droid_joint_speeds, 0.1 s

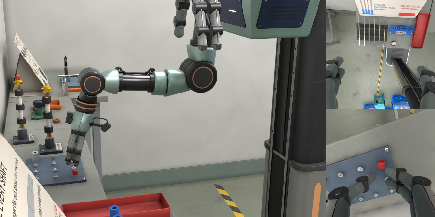R joints -1 0 96 0 -80 -75, 471 -239 914, 25 0 -97, 26 96 6, 16, tips 0 -17 145, 12 15 146, -12 16 147. L joints 13 121 139 -59 77 -48, 314 328 1339, 0 0 -100, 0 -100 0, 126, tips 0 75 145, 12 -74 147, -12 -74 147. Torso joints 916. Base. Camera 574 1058 1436, -26 -92 -28, -96 27 0

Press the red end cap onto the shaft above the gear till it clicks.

[-0.01, 0.00, 0.01, -0.01, 0.00, 0.00, 0.87, 0.000, 0.000, 0.000, 0.000, 0.000, 0.000, 0.000, 0.000, 0.000, 0.02, -0.05, 0.01, -0.02, 0.05, 0.02, 0.00, 0.000, 0.000, 0.000, 0.000, 0.000, 0.000, 0.000, 0.000, 0.000, 0.000, 0.000, 0.000, 0.00]
